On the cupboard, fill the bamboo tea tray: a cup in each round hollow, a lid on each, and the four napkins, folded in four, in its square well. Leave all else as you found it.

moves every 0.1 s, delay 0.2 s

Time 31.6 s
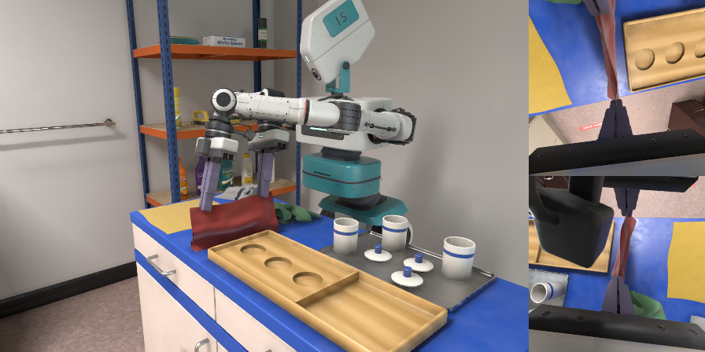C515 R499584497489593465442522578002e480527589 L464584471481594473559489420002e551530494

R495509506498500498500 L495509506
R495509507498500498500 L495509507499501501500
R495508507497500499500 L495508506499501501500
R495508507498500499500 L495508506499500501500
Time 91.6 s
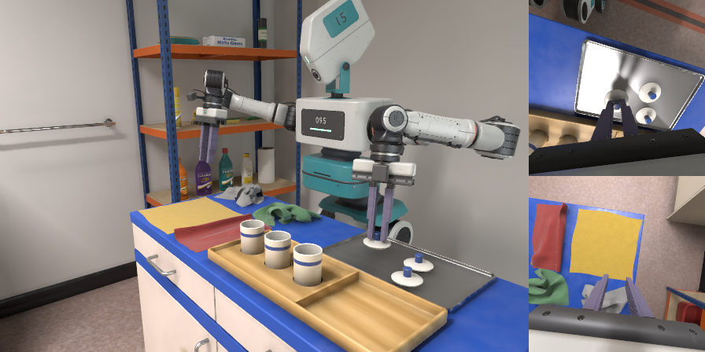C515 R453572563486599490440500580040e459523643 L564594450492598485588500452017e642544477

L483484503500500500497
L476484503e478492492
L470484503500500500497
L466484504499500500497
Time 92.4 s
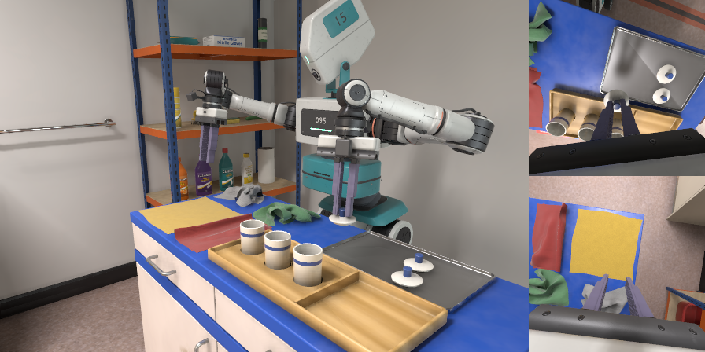C515 R453572563486599490440500580040e459523643 L543581453492598485588500452017e621539470

L465496505499500500497
L466498504
L465498504
L464498504500501501497
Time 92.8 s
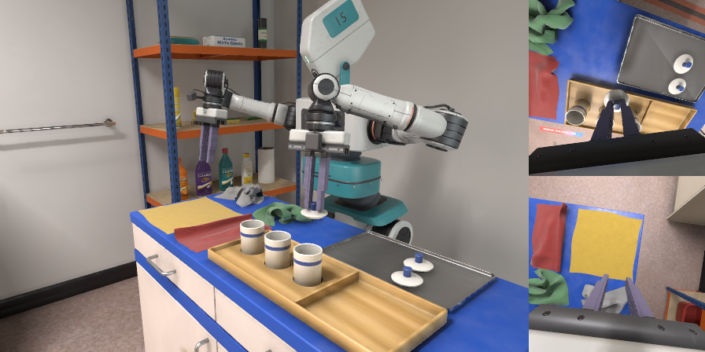C515 R453572563486599490440500580040e459523643 L527578455492598484588500452017e605536469

L463499505500501501497
L463499505500500501497
L466499504
L469499503
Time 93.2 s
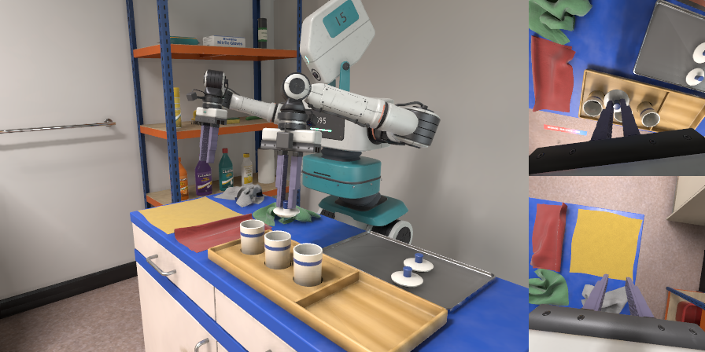C515 R453572563486599490440500580040e459523643 L511578457491598485587500451017e590535471

L474499503
L480499503
L486500501
L490502501
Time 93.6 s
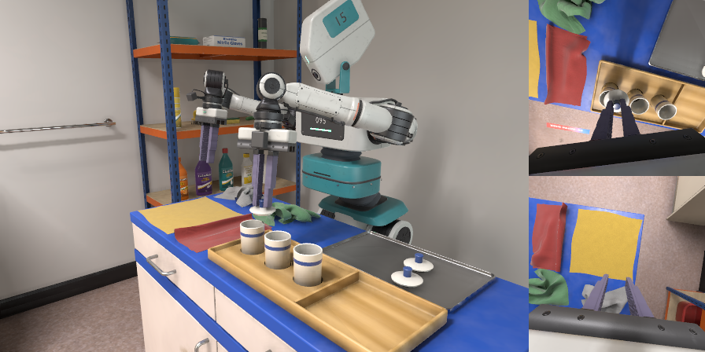C515 R453572563486599490440500580040e459523643 L498577459491598485588500452017e577533476

L493504501
L495505500
L496507500
L497508501
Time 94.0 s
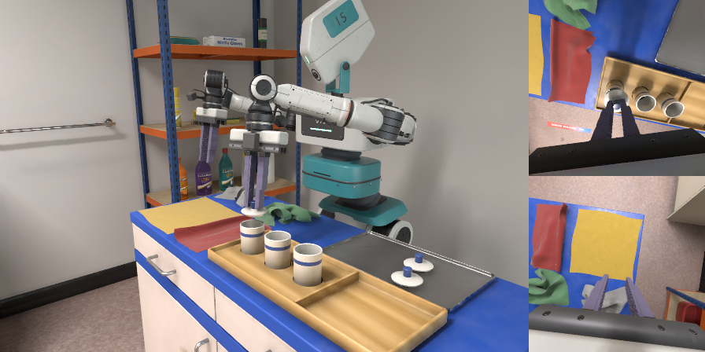C515 R453572563486599490440500580040e459523643 L494578459491598485588500452017e572533478

L498506501
hold
hold
hold
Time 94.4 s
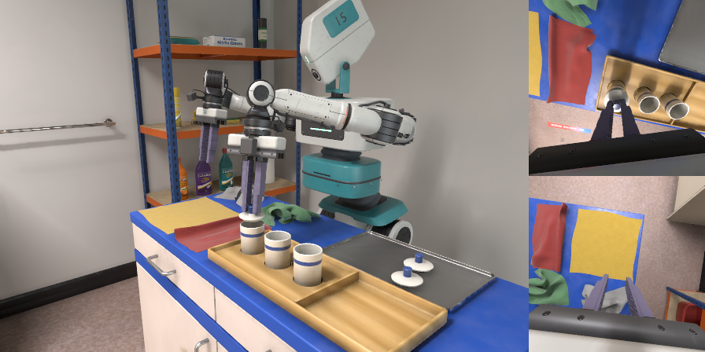C515 R453572563487599490440500580040e459523643 L493581459491598484588501452017e571534478

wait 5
L500501499
L500502499500500499500
L500504498
L500504499
L500504499
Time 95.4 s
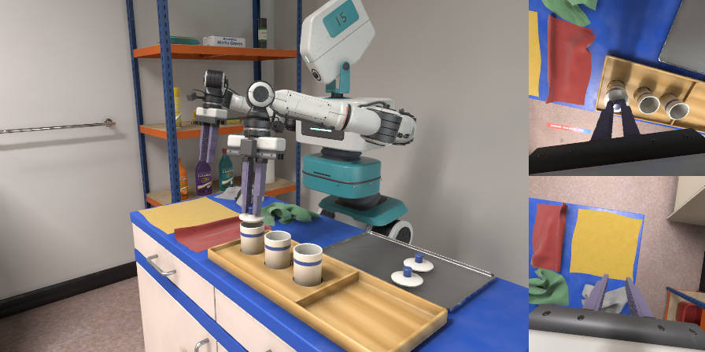C515 R453572563486599490440500580040e459523643 L493582459492598485588500452017e571534478

L500503499
L500503500
L500504500
L500504500
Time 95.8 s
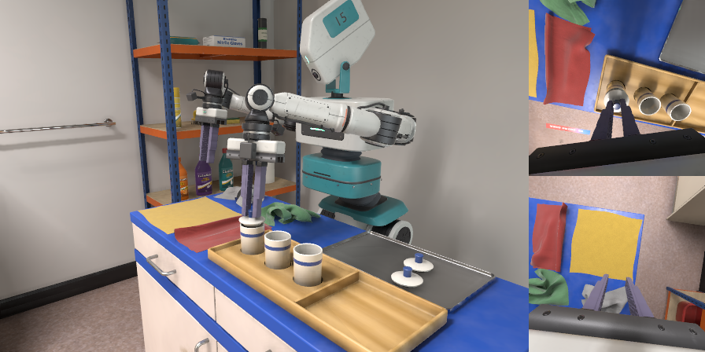C515 R453572563487599490440500580040e459523643 L493583459492598485588500452017e571535478

L500503500
L500503500
L500504500
L500504500
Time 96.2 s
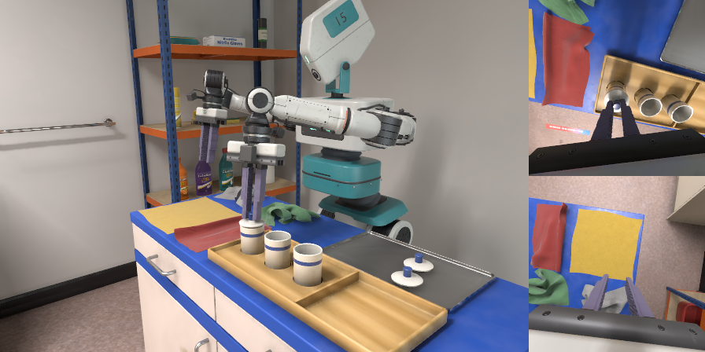C515 R453572563487599490440500580040e459523643 L493585459492598485588500452017e571536478

L500504500
L500504500
hold
L500500500
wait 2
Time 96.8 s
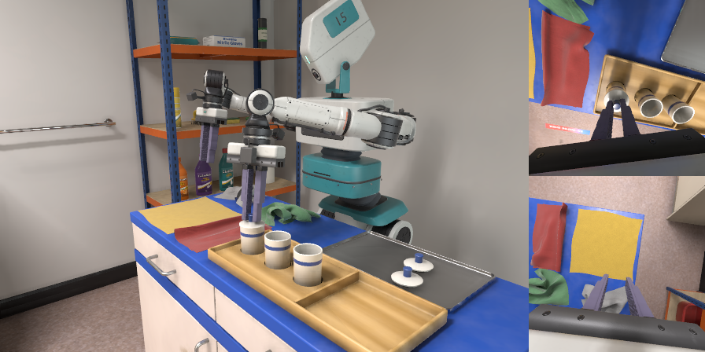C515 R453572563486599489440500580040e459523643 L493586459491598484588500452017e571536478

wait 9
L500501500500500500515
hold
hold
hold
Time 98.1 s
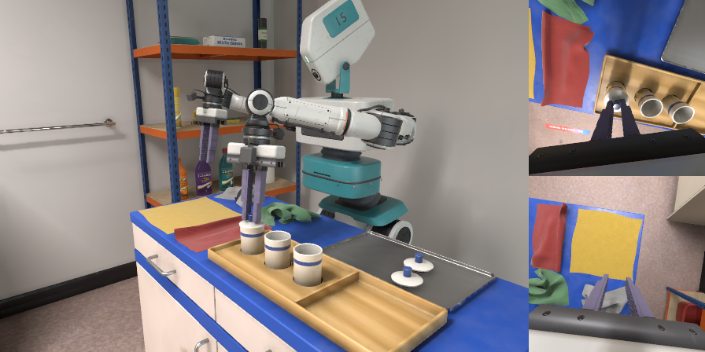C515 R453572563486599490440500580040e459523643 L493586459492598484588500452017e571536478

hold
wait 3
L500489501500499500503
L501479503500499500504
L501479504
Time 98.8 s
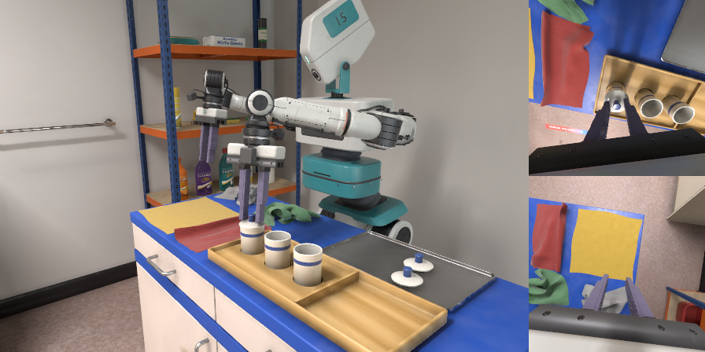C515 R453572563487599490440500580040e459523643 L493586459492598485588500452032e571536478

L503486503
L507493501
L512497499
L519499496
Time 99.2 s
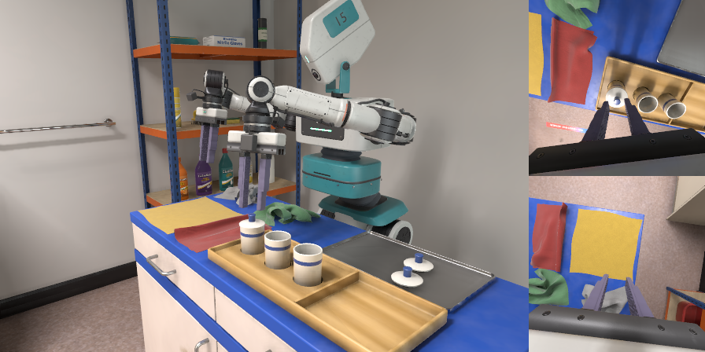C515 R453572563487599490440500580040e459523643 L494578460492598484588500452036e571533479

L526500494
L533501492
L537501490
L541500489
